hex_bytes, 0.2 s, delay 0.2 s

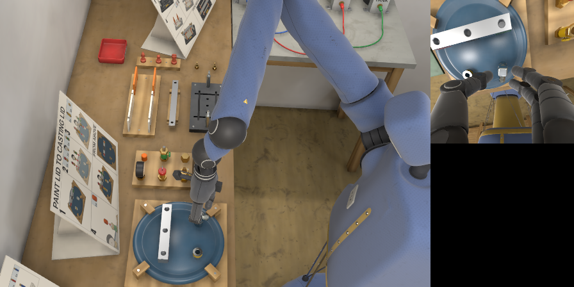R 48 1273 799, -1 100 0, 29 1 96, 34, tips 0 -30 177, 15 28 178, -15 25 178. Base. Camera 1389, 5 77 64, 100 -7 0

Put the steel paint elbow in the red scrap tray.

8107F6805806807C9EC60800800800800800800800800800800800800
